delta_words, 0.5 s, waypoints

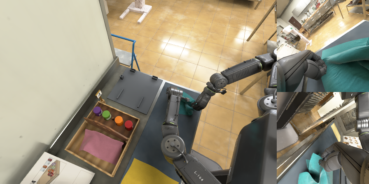R 327 805 383, -28 95 14, -42 1 -91, 0, tips 14 39 101, 17 50 105, 3 46 104, -11 43 102, -23 45 92. L 203 841 480, 0 100 -1, -18 -1 -98, 0, tips 13 -40 100, 18 -47 103, 3 -49 104, -10 -48 102, -24 -49 92. Base. Camera 857, -3 85 52, 100 3 0

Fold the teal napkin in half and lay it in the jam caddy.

R up 1 tipaway 0t500507497i500490497m500498499r500501500l500500500 L down 1 near 2 tipaway 0 open 6t500506503i500499501m500501501r500501500l500501500 B500500500
